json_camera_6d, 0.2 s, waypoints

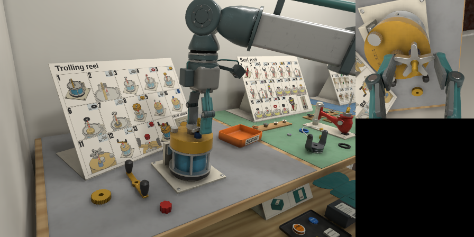R 49 12 557, -3 95 32, 38 30 -87, 55. Base. Camera 336, 3 -95 -32
{"arm": {"position": [0.049, 0.012, 0.557], "rotation": [0.924, -0.093, 0.371, 0.382, 0.303, -0.873], "gripper": 0.055}, "base": [0.000, 0.000, 0.000]}

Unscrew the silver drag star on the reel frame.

{"arm": {"position": [0.049, 0.012, 0.557], "rotation": [0.560, -0.247, 0.791, 0.828, 0.200, -0.524], "gripper": 0.048}, "base": [0.000, 0.000, 0.000]}
